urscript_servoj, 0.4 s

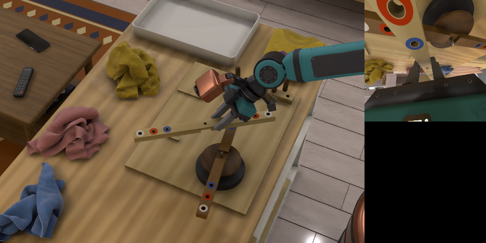R joints 7 3 110 26 35 -42, 784 -28 138, 58 18 -79, -31 95 0, 28. Camera 788 1028 1348, 6 -65 -76, -99 -11 2
servoj([0.1151, 0.0469, 1.9260, 0.4536, 0.6064, -0.7319])
rq_move(190)

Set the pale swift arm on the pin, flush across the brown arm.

servoj([-0.0752, -0.0413, 1.9930, -0.1576, 0.5431, 0.2422])
rq_move(255)
